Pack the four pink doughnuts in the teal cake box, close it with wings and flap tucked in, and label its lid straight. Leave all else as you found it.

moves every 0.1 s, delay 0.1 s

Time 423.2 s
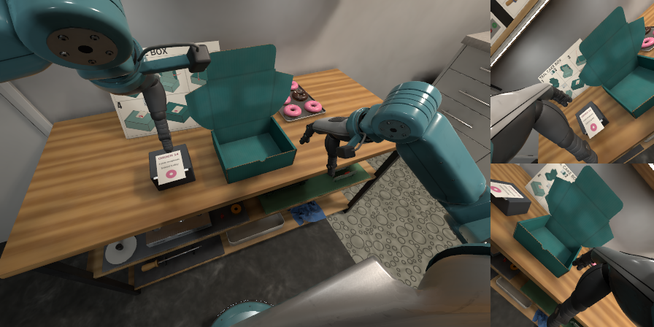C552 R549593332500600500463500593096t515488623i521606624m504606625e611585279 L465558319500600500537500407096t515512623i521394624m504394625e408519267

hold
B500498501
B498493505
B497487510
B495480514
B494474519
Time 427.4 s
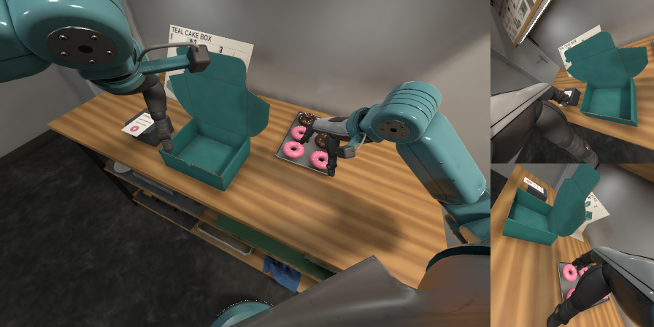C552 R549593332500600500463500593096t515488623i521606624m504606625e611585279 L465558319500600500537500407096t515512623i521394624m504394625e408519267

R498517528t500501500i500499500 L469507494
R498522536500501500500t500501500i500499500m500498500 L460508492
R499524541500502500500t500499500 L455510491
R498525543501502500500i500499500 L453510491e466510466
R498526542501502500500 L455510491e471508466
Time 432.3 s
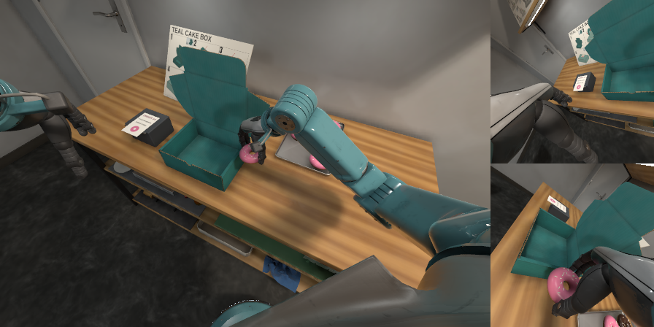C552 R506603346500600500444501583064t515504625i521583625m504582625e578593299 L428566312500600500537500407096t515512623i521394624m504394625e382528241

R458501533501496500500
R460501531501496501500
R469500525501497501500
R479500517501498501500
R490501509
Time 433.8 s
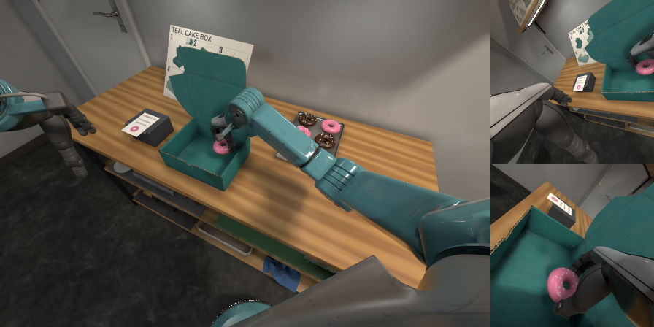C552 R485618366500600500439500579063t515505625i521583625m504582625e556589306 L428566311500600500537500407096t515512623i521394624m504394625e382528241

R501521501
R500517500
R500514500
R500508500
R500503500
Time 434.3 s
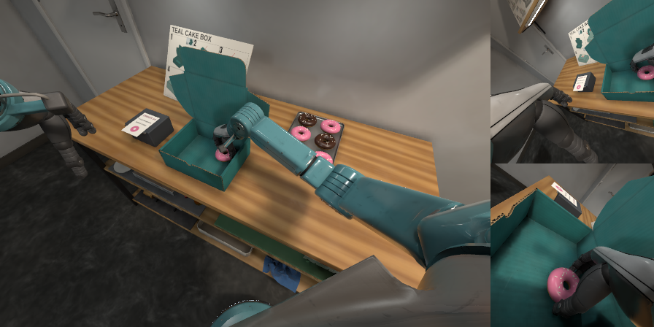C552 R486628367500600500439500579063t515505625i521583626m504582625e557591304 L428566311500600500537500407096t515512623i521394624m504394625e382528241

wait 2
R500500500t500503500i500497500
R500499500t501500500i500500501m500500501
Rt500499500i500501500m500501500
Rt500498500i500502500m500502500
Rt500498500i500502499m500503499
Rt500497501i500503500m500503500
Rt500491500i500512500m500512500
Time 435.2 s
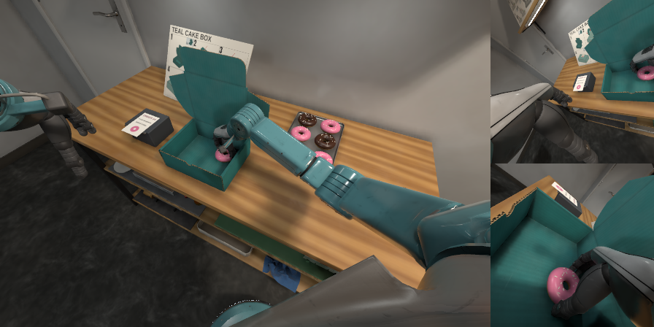C552 R486628367500600500439500579067t515502625i521585626m504584625e557591303 L428566311500600500537500407096t515512623i521394624m504394625e382528241

R500498500t500488498i500515500m500517500
R500490500t500491498
R500480500t500496499
R498468497t500501500
R497460492
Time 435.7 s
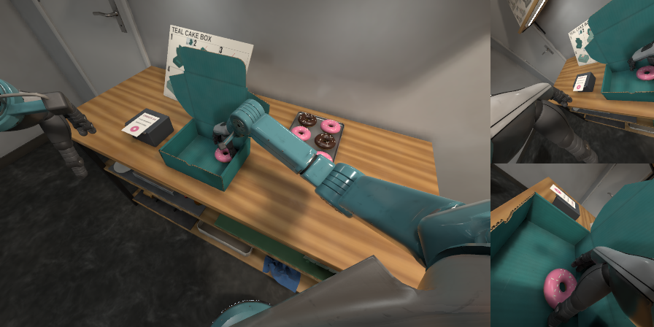C552 R486623367500600501438500579096t515490624i521601625m504601625e557590304 L428566311500600500537500407096t515512623i521394624m504394625e381528241

R497457484
R502460476499501500500
R517473471499502499500
R533488468500503499500
R542498468500504499500
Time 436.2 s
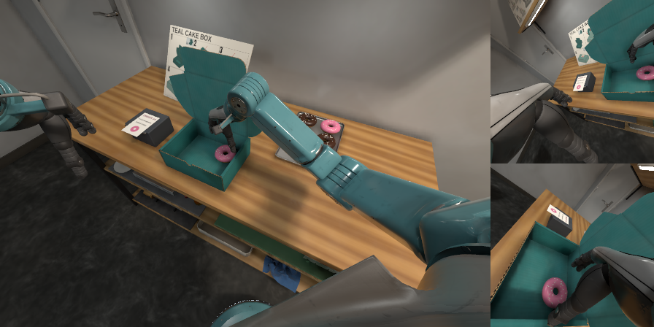C552 R488603357500600500440500580094t515492624i521601625m504602625e559588306 L428566312500600500537500407096t515512623i521394624m504394625e382528241

R545501470499504499500
R545503471499504499500
R545503472499505499500
R548504479499505499500
R550505489499505499500
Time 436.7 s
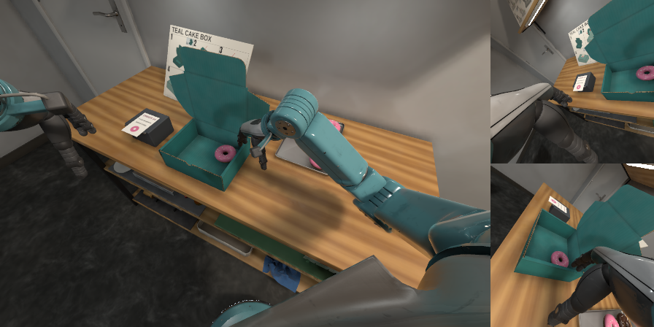C552 R511603341501600501446500584094t515492624i521601625m504602625e580594296 L428566311500600500537500407096t515512623i521394624m504394625e381528241

R548507506499506499500
R543508523499506499500
R535508536500506499500
R529507544500505500500
R526507547500505500500
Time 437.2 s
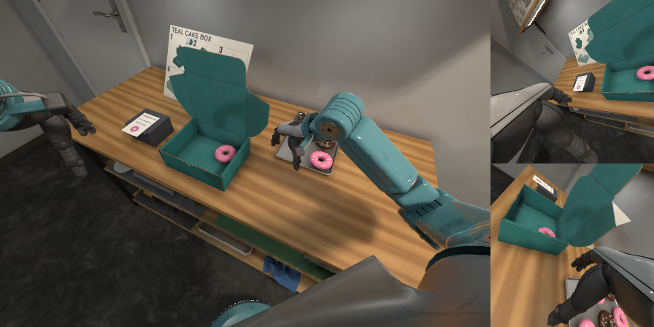C552 R534606347502600500455501589094t515492624i521601625m504602625e598591288 L428566312500600500537500407096t515512623i521394624m504394625e381528241

R525507547500505500500
R524507547500505500500
R523507547501505500500
R522509545501504500500
R521512542501504500500
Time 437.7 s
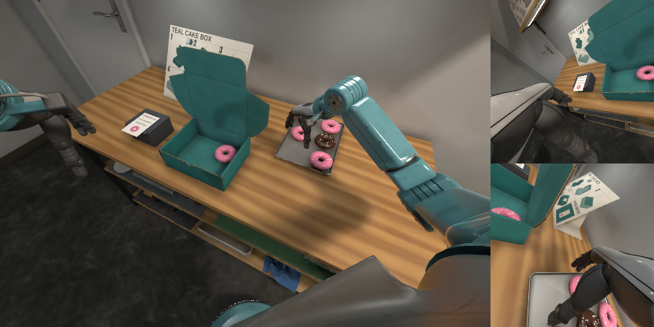C552 R548610372501600499463501593094t515492624i521601625m504602625e596586295 L428566311500600500537500407096t515512623i521394624m504394625e381528241

R518517535
R515521528501501500500
R511520521
R506517514
R503511507501500500500
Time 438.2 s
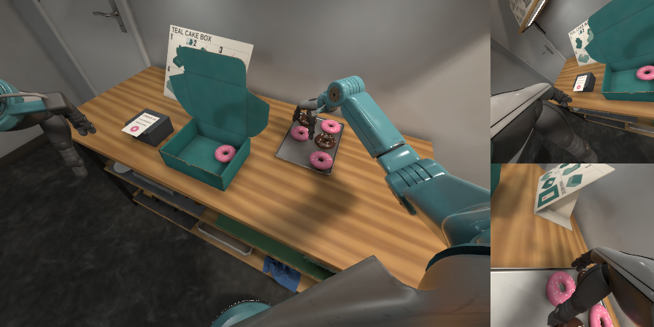C552 R557619390500600499467501594094t515492624i521601625m504602625e591584302 L428566311500600500537500407096t515512623i521394624m504394625e381528241

hold
hold
hold
R500509500t500506500i500495500m500495500
R500518500
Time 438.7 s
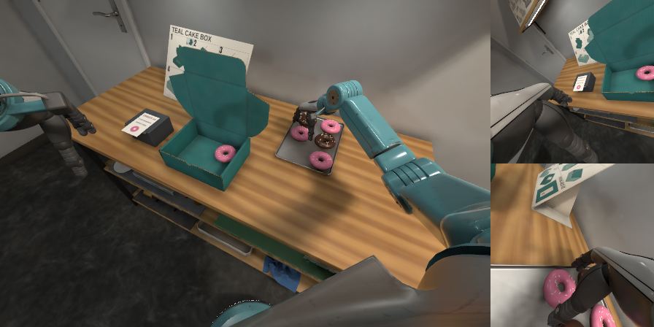C552 R558622392500600500467500594094t515492624i521601625m504602625e590584302 L428566312500600500537500407096t515512623i521394624m504394625e382528241

R500516500t500506500i500496500m500495500
R500509500t500506500i500496500m500495500
Rt500506500i500496500m500495500
Rt500506500i500496500m500495500
Rt500506500i500496500m500495500
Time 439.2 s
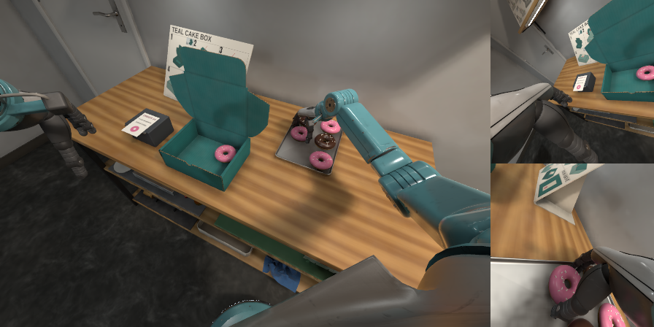C552 R558628392500600500467500594077t515502624i521593626m504594625e589585301 L428566311500600500537500407096t515512623i521394624m504394625e381528241

Rt500501500i500501500m500495500
R500500500m500495500
Rt500504500i500498500m499500500
Rt500509500i500495500m500499500
Rt500513500i500493500m500498500
Rt500511501
Rt500511500i499493500m500495499
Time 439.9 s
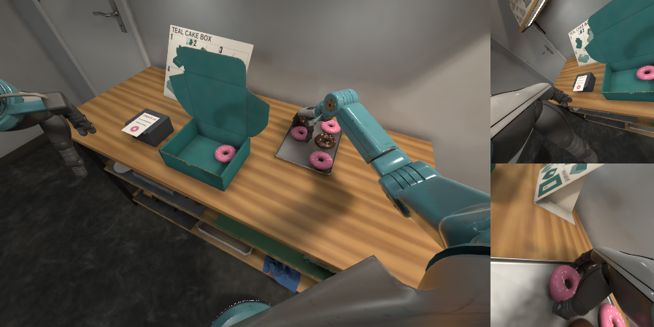C552 R558628392500600500467500594070t515506624i521592625m504590625e589585301 L428566311500600500537500407096t515512623i521394624m504394625e381528241

Rm500495500
Ri499493501
hold
hold
R500490500
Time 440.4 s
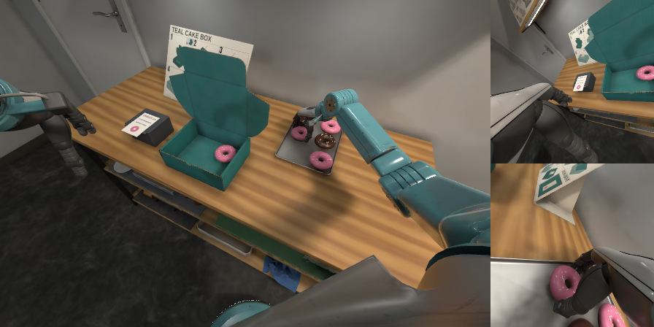C552 R558628392500600500467500594066t515508624i521590626m504588625e589585301 L428566311500600500537500407096t515512623i521394624m504394625e382528241

R500478499
R498466497
R495461491t500509500i500493500m500496500
R488467477500498500500
R480479463500496500500
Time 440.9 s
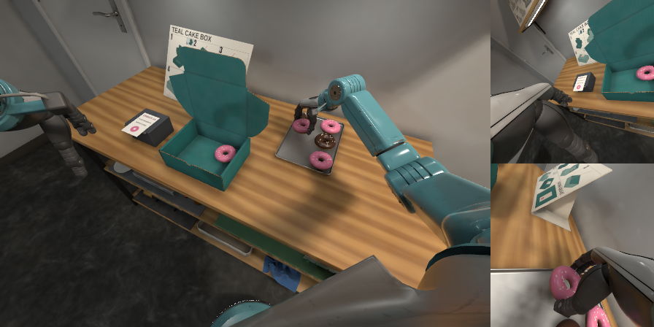C552 R557615390500600500467500594064t515509624i521589626m504587625e592583302 L428566311500600500537500407096t515512623i521394624m504394625e382528241

R475488456499496500500
R473492453499496500500
R473494452499496500500
R474495452499495501500
R474495452499495501500t500509499i501494500m500497499
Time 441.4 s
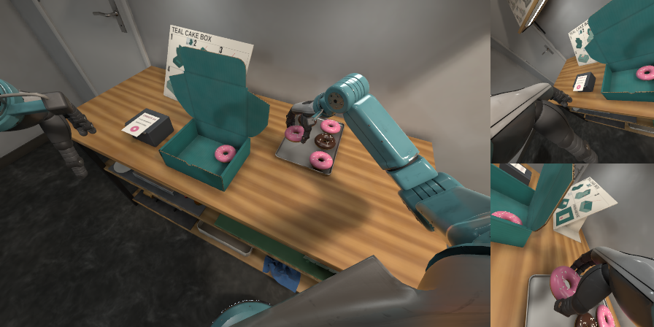C552 R544607367501600501460500592062t515509624i521588626m504586626e597587294 L428566311500600500537500407096t515512623i521394624m504394625e382528241

R472494453499496500500
R469494455499495500500
R466495459499495500500
R459495471499495500500
R451496487499495500500
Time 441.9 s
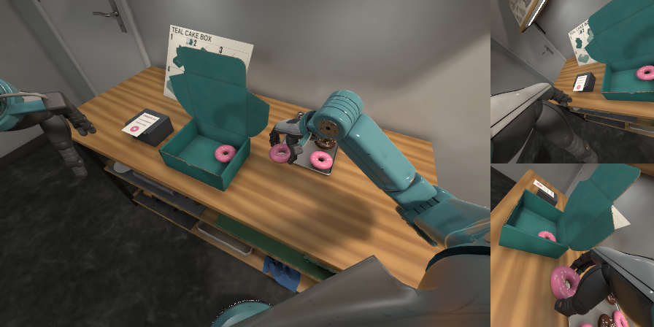C552 R527604341500600500452500588061t515510624i522587626m504585625e592593291 L428566312500600500537500407096t515512623i521394624m504394625e381528241

R449498505499495500500
R451499519500496501500
R453500527500496501500
R454500531t501509500i499493500m500496500
R455500532500497500500
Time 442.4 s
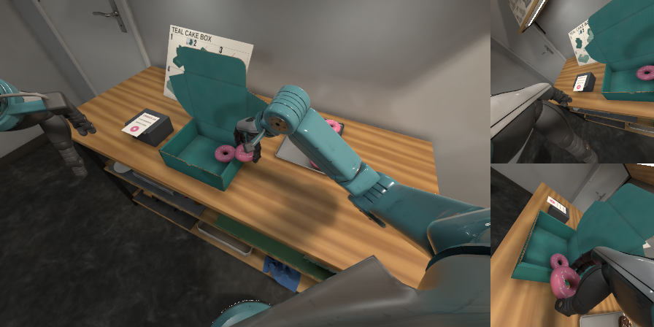C552 R503603346500600500446501584060t515511624i522587626m504585625e573592301 L428566312500600500537500407096t515512623i521394624m504394625e381528241

R455500532501497501500
R455501532501497501500
R455501531501497501500
R457501531501497501500
R460501529501497501500
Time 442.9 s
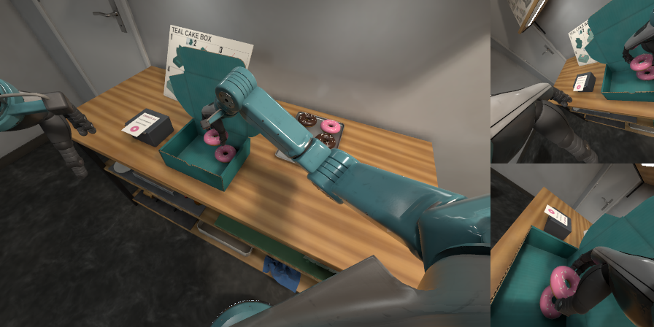C552 R478603363501600499441501581059t515511624i521587626m504584625e550583310 L428566311500600500537500407096t515512623i521394624m504394625e382528241

R468500523501498501500
R478500516
R490501509501499501500
hold
R500501501
